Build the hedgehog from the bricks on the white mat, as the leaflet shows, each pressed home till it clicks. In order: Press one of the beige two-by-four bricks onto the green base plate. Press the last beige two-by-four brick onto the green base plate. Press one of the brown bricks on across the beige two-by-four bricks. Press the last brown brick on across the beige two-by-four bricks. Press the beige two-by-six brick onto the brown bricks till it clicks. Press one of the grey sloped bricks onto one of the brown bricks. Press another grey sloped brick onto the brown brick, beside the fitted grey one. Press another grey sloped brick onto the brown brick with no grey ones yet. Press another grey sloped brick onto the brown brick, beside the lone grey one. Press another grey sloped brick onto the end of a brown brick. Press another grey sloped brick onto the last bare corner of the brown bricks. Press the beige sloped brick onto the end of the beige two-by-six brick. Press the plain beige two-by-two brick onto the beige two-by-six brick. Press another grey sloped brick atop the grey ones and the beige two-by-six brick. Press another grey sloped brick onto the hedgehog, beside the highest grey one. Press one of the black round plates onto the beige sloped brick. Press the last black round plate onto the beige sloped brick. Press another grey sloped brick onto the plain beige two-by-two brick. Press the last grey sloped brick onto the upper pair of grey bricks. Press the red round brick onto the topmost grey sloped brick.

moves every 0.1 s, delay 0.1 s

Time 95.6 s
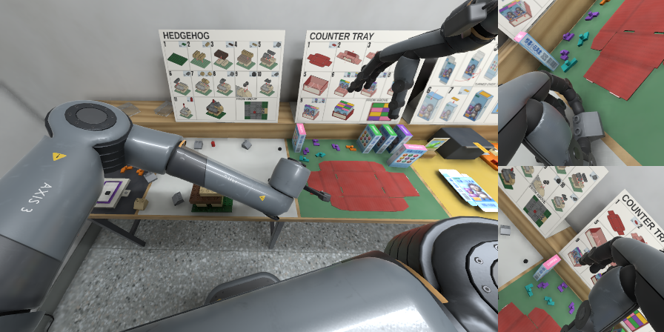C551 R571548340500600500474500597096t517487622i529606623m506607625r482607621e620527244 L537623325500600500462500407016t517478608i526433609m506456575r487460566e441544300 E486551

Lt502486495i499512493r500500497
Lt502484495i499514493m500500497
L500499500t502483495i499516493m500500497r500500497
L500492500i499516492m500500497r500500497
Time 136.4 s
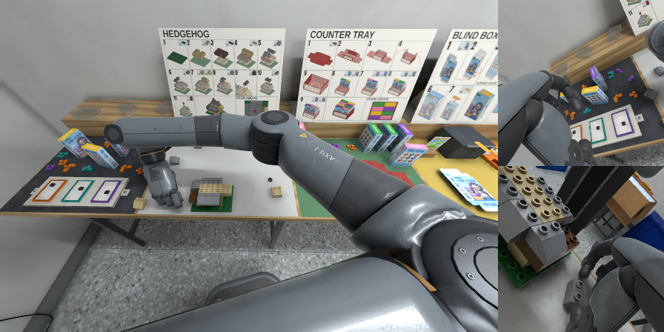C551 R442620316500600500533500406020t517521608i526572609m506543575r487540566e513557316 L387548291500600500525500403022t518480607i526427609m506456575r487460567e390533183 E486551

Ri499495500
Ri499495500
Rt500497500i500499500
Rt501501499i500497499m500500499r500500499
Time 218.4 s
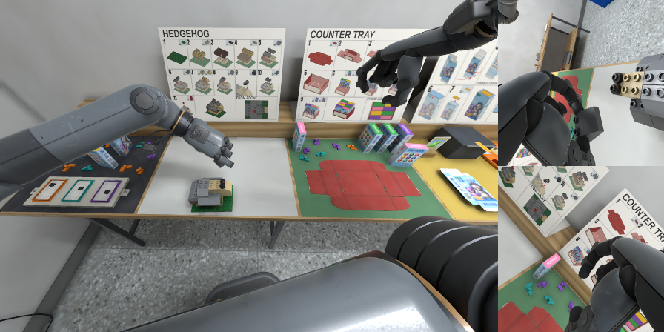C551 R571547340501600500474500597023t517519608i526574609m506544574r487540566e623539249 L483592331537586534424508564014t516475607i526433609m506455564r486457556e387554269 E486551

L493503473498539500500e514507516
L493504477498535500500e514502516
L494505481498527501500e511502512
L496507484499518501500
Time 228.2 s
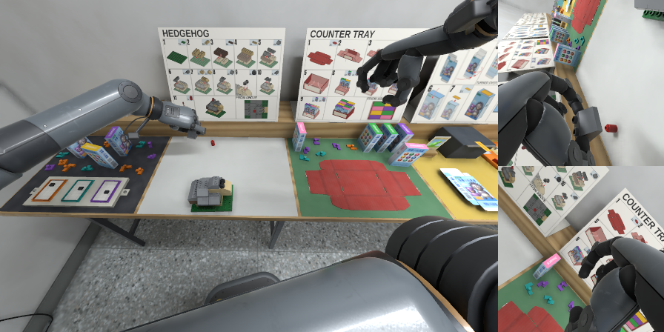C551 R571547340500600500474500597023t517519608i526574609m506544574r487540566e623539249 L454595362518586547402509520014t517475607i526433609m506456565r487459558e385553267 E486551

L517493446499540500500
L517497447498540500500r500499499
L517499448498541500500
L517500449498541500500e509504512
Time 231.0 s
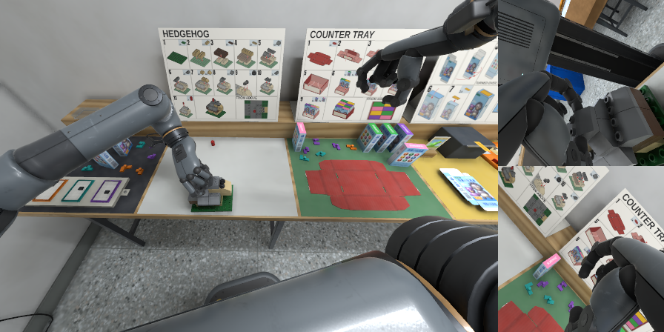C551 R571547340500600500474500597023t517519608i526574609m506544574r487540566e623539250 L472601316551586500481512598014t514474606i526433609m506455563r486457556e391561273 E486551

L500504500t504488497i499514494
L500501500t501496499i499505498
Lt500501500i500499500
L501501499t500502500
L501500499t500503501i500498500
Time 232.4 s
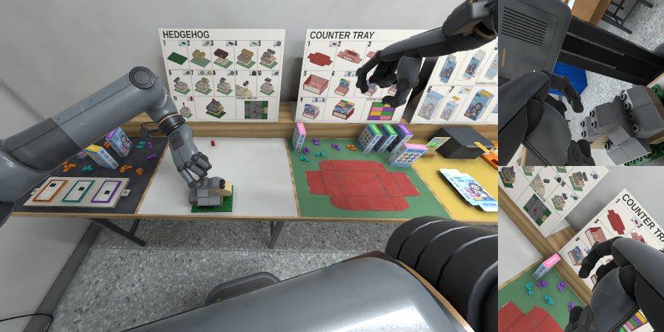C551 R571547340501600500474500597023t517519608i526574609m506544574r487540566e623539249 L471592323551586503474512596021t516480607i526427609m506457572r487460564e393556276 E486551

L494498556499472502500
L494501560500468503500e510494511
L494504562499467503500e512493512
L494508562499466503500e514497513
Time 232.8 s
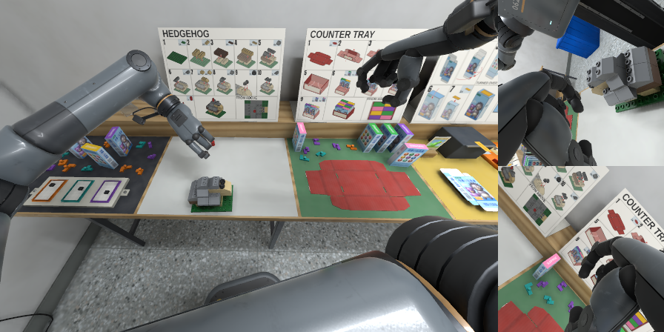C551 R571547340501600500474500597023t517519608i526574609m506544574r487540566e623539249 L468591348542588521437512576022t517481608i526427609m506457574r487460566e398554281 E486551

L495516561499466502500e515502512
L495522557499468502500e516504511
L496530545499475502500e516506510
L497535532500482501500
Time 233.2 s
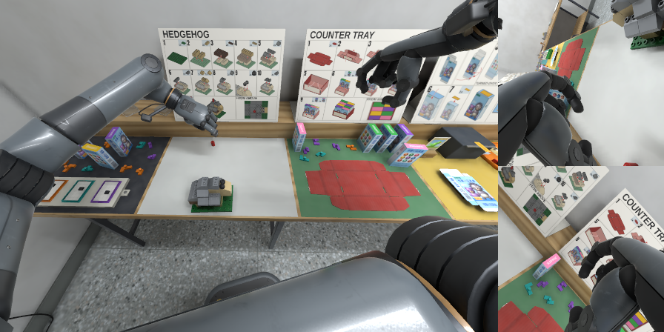C551 R571547340501600500474500597023t517519608i526574609m506544574r487540566e623539249 L466598371527591533410512543022t517481608i526427609m506457574r487460566e404555286 E486551

L498532518
L499525507501497500500
L500514501
hold
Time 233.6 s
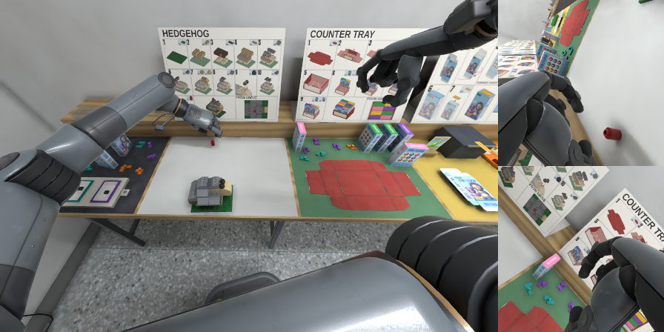C551 R571547340501600500474500597023t517519608i526574609m506544574r487540566e623539249 L465611380521591536405511527022t517481608i526427609m506457574r487460566e409560289 E486551

hold
L499509500501500501500t501497500i500503500
L498517501t501497499i500502499
L498518501t501492498i500507498m500500498r500500498
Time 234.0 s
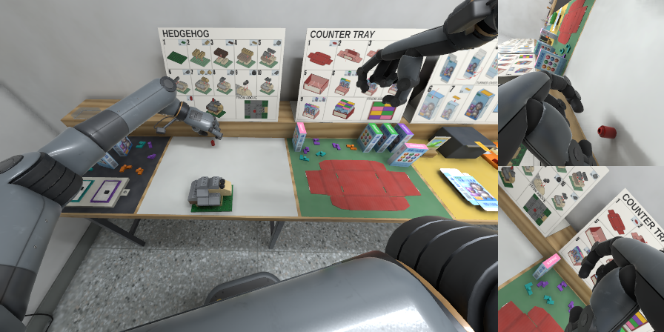C551 R571547340500600500474500597023t517519608i526574609m506544574r487540566e623539249 L465614381520591537404510528020t517479608i526429609m506457574r487460566e410562289 E486551

L499515501501499500500t500497500i500503500m500500501r500500501
L500511500t500497499i500505499m500500499r500500499
L500508499t499503501i500499501m500500501r500500501
Lt500501500i500502500
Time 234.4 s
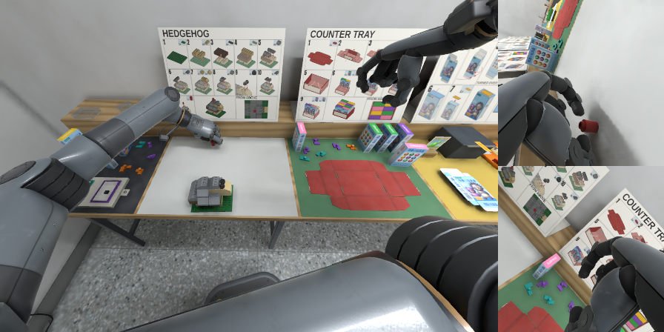C551 R571547340501600500474500597023t517519608i526574609m506544574r487540566e623539249 L464620381520590538404510527013t518475607i526434608m506457574r487460566e410564288 E486551

L500501500i500498501
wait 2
Lt500496500i500505500
Li500505500
Lt500496500i500505500
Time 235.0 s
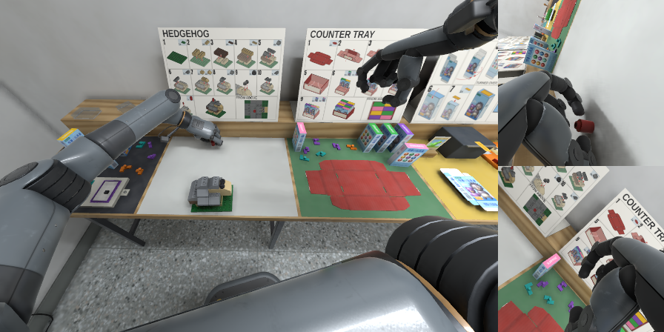C551 R571547340501600500474500597023t517519608i526574609m506544574r487540566e623539249 L464621381520590538404510527012t518474607i526434609m506457574r487460566e410565288 E486551

Lt500497500i500505500
Li500505500
Lt500498500i500505500
Lt500498500i500505500
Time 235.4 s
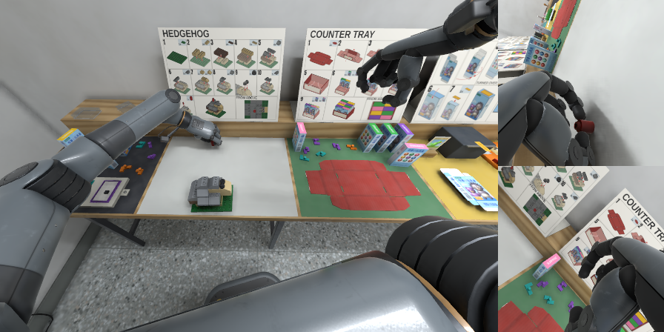C551 R571547340501600500474500597023t517519608i526574609m506544574r487540566e623539249 L464621381520590538404510527005t518470607i525441609m506457574r487460566e410565288 E486551

Lt500501500i500501499
Lt500497498i500504497m500500499r500500499
Lt501493497i500506496m500500497r500500497
L500496500t501491496i499507496
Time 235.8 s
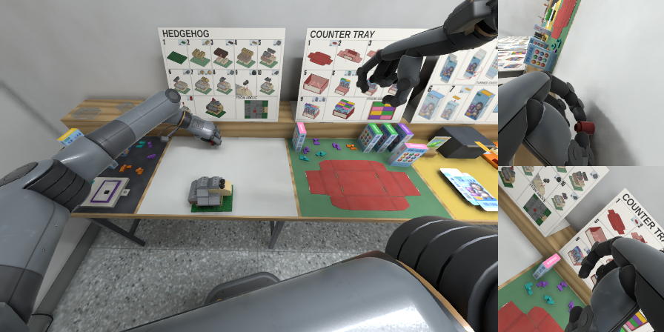C551 R571547340501600500474500597023t517519608i526574609m506544574r487540566e623539249 L464621381520590538404510527004t517470607i525443608m506457574r487460566e410565288 E486551

L500488500t501491497i499508496m500500497r500500497e498491502
L500479500m500500497r500500497
L500472498i499509496m500500497
L501465494m500500497r500500497
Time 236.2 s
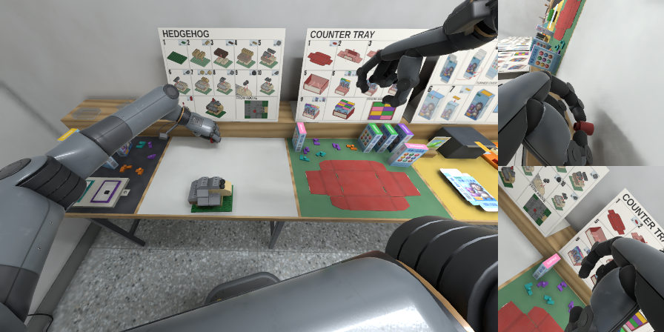C551 R571547340501600500474500597023t517519608i526574609m506544574r487540566e623539249 L464616381520590538404510527002t516469607i525443608m506457570r487460562e409562288 E486551

L501458489500501500500m500500497r500500497
L503457478500502500500e479480489
L504462464500504500500t503492497m500500497r500499498e472482481
L505471453499505500500e468486473
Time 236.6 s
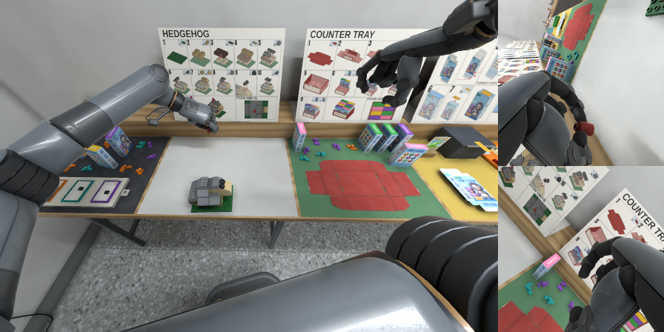C551 R571547340500600500474501597023t517519608i526574609m506544574r487540566e623539249 L465597373520590538405509529002t516469607i525443609m506457567r487460559e399553282 E486551

L505480446499506500500e469490470
L506489443499508500500m500499498r500499499e472493470
L506494442499508500500e476494470
L506498442499508499500e477495470
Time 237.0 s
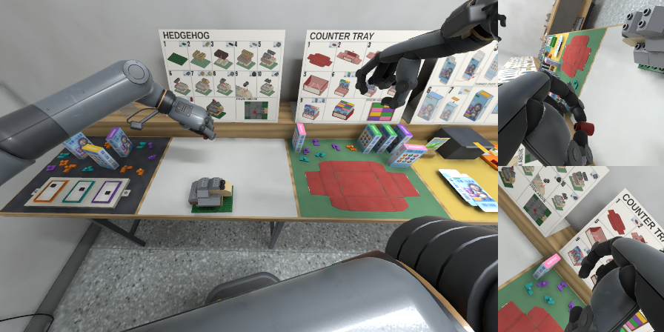C551 R571547340501600500474501597023t517519608i526574609m506544574r487540566e623539249 L468589350523590536408509538002t517469607i525443609m506456564r487458557e386549269 E486551

L506500442499508499500e480495470
L506502445499508500500e485494473
L505504450499507500500
L504506461499506500500
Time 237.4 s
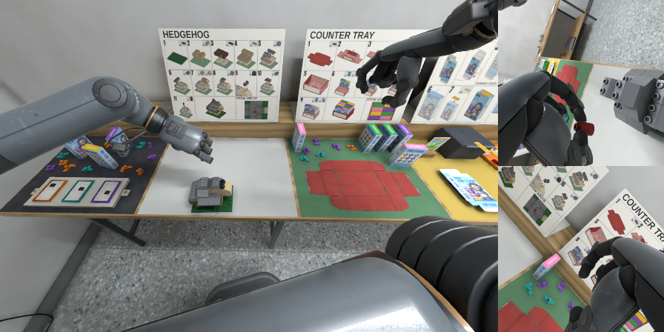C551 R571547340500600500474500597023t517519608i526574609m506544574r487540566e623539249 L470589328527590533412509546003t517469607i525443609m506456563r487458557e380547258 E486551

L503508473
L502507485499502500500
hold
hold
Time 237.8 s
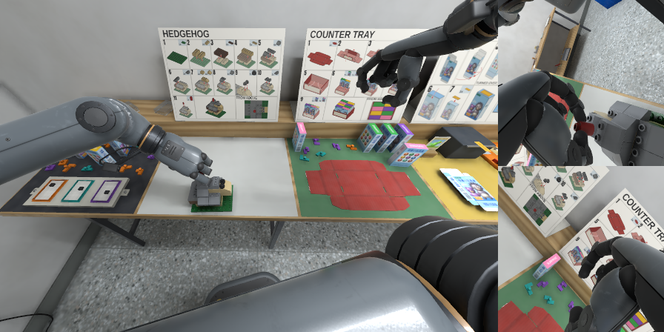C551 R571547340500600500474500597023t517519608i526574609m506544574r487540566e623539249 L472592315529591531415509551003t517469607i525443609m506456563r487458557e377546251 E486551

hold
hold
L500503498499500498500
L500507497499500497500
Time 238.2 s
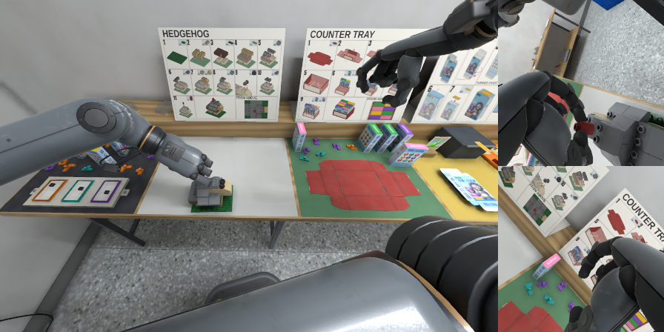C551 R571547340501600500474500597023t517519608i526574609m506544574r487540566e623539249 L472592315529591531415510551003t517469607i525443609m506456563r487458557e377546251 E486551

L500507498499500497500
L500505499
L500504500500500500500
L500505500
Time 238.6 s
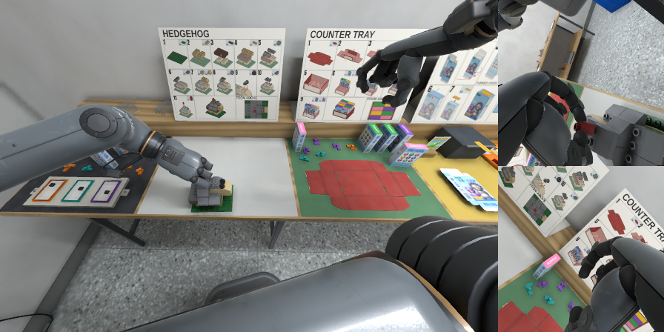C551 R571547340501600500474500597023t517519608i526574609m506544574r487540566e623539249 L472594314532590529415514551003t517469607i525443609m506456563r487458557e377548250 E486551

hold
hold
hold
L501502499t504487495i499513492m500500501
L501502498499500500500t504484493i499515490
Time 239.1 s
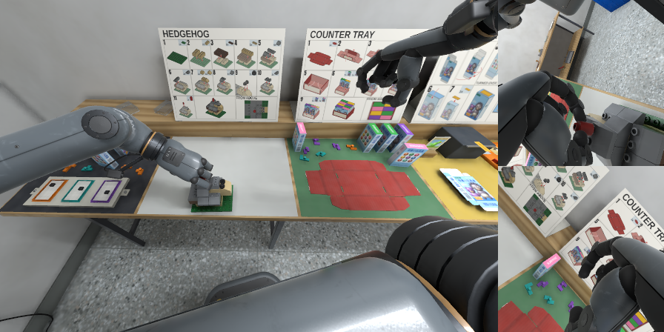C551 R571547340501600500474500597023t517519608i526574609m506544574r487540566e623539249 L472595314532590530415513551003t517469607i525443609m506456563r487458557e377548251 E486551

L501502499t504482492i499517489r500499499
L501501501t504484493i499516490m500499499
L500500501t505483493
L499500501t505482492i499517488
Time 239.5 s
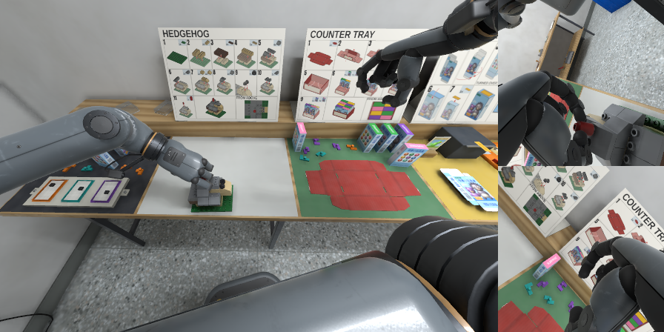C551 R571547340501600500474500597023t517519608i526574609m506544574r487540566e623539249 L472595314532590529415514551003t516469607i525443609m506455564r486457556e377548251 E486551

hold
L498500500
L498500499
L500501498
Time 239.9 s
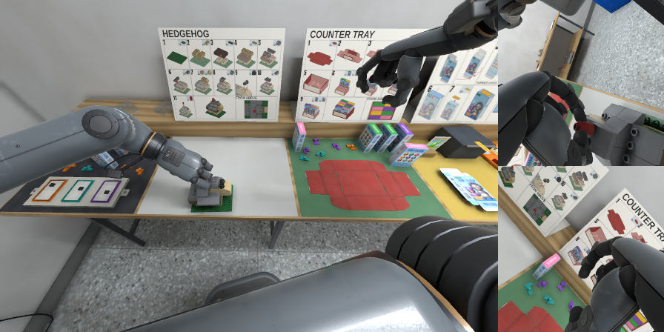C551 R571547340500600500474500597023t517519608i526574609m506544574r487540566e623539249 L471595314532590529415514551003t517468607i525443609m506455563r486457556e377548250 E486551

hold
L500502500
L500504500
L500505500
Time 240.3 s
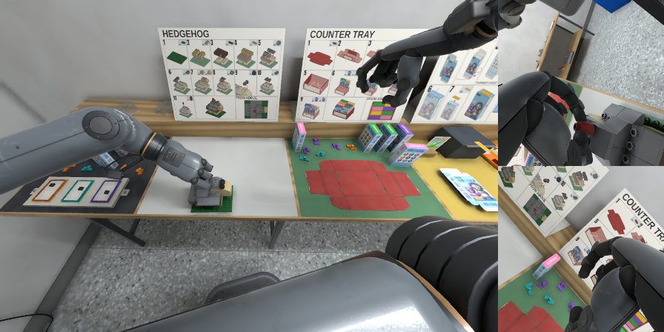C551 R571547340500600500474500597023t517519608i526574609m506544574r487540566e623539249 L472595314532590529415514551003t517468607i525443609m506455563r486457556e377548251 E486551

L500506500
L500508500
hold
hold
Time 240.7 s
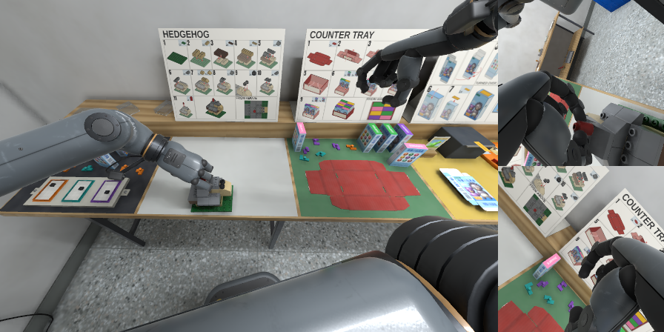C551 R571547340500600500474500597023t517519608i526574609m506544574r487540566e623539250 L472596314532590529415513551003t516468607i525443609m506455563r486457556e377549251 E486551

L500507501
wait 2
L500504500t503491497i499510495
L500501500t500499500i500501500
L500500500t500501500i500499500
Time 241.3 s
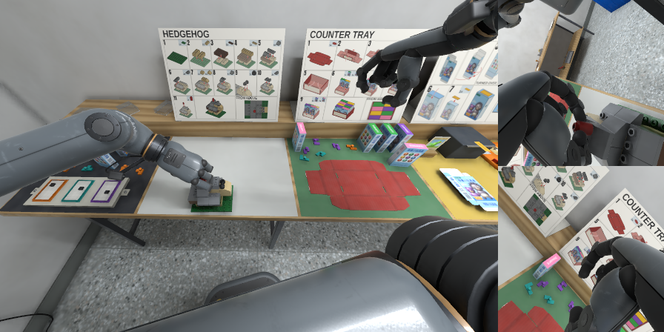C551 R571547340500600500474500597023t517519608i526574609m506544574r487540566e623539249 L472596314532590529415513551003t516468607i525443609m506455563r486457556e377549251 E486551

Lt500502500i500498500e500496501
Lt500503500i500498500
Lt500503501i500497500
L500499501t501509500i501489499m500501504r500502504
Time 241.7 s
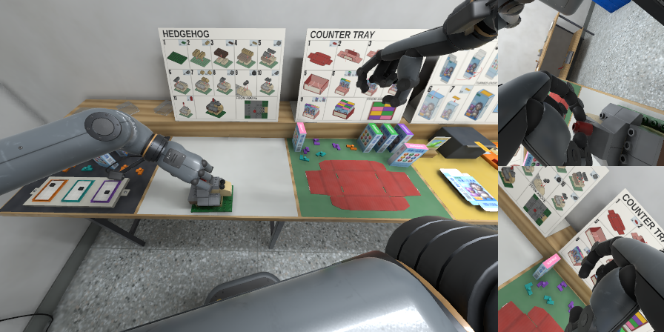C551 R571547340501600500474500597023t517519608i526574609m506544574r487540566e623539249 L472596314532590529415514551007t516471607i525441609m506455563r486457556e377548251 E486551

L500497501t501511501i501485500m500500506r500503506
L500489500t501514504i501483501m500500506r500502507
L500480499t501509503m500500506r500501506
L500474499t501504501m500501505r500500504
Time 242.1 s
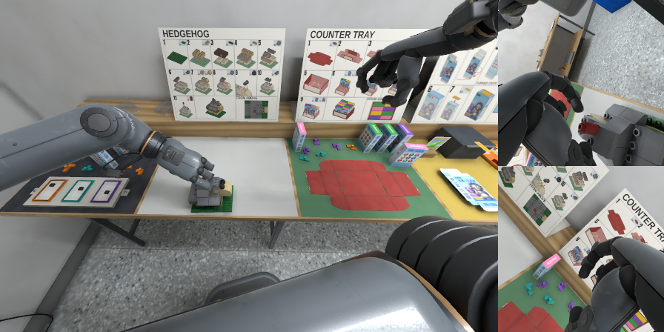C551 R571547340501600500474500597023t517519608i526574609m506544574r487540566e623539249 L472591314532590529415513551030t517486610i527423610m506455570r487460564e377546250 E486551

L499470499m500501504r500500503
L496463499m500501503
L491457498e499483493
L480457495e497481484
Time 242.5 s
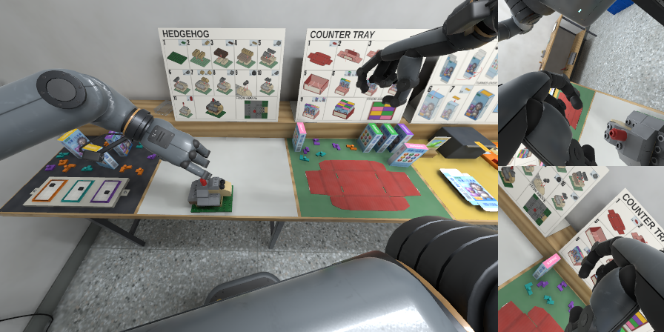C551 R571547340501600500474500597023t517519608i526574609m506544574r487540566e623539249 L470576313532590529415513551031t517486609i527421610m506456574r487460566e377541249 E486551

L468462491e496483476
L457474488e495486467
L450487487e496487462
L452496488e498489464
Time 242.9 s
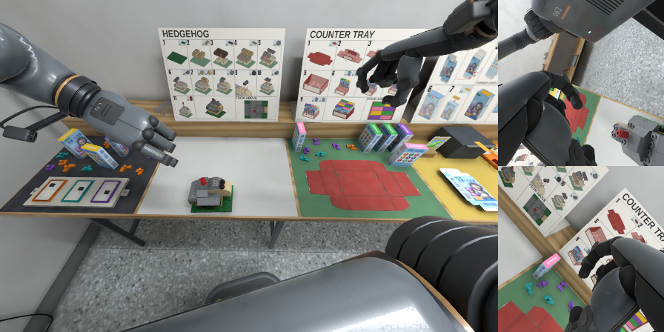C551 R571547340500600500474500597023t517519608i526574609m506544574r487540566e623539249 L452564309532590529415513551031t517486609i527421610m506457575r487460566e375534234 E486551

L458502489e501489471
L469507492
L481509495
L491507498
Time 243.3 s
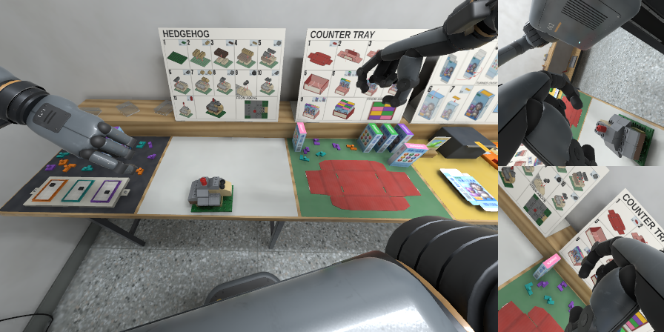C551 R571547340500600500474500597023t517519608i526574609m506544574r487540566e623539249 L439565305532590529415514551031t517486609i527421610m506457575r487460566e376530224 E486551

L497503500
hold
hold
hold
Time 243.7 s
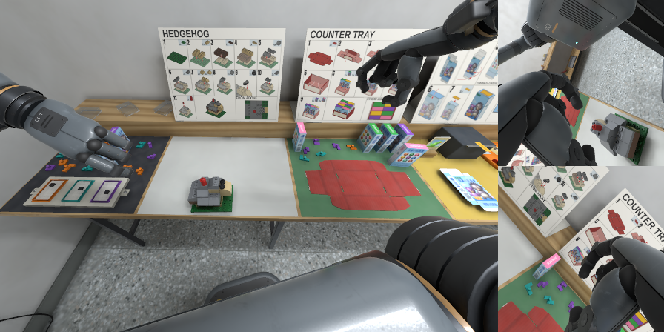C551 R571547340501600500474500597023t517519608i526574609m506544574r487540566e623539249 L438566305532590529415514551031t517486609i527421610m506457575r487460566e376530224 E486551

hold
hold
hold
hold
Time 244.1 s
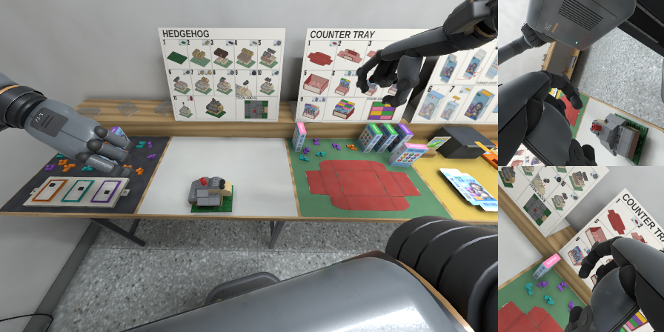C551 R571547340501600500474500597023t517519608i526574609m506544574r487540566e623539249 L438566305532590529415514551031t517486609i527421610m506457575r487460566e376530224 E486551

hold
hold
hold
hold
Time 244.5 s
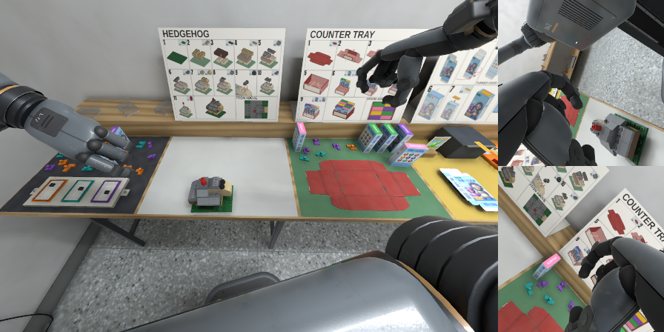C551 R571547340501600500474500597023t517519608i526574609m506544574r487540566e623539249 L438566305532590529415514551031t517486609i527421610m506457575r487460566e376530224 E486551

done
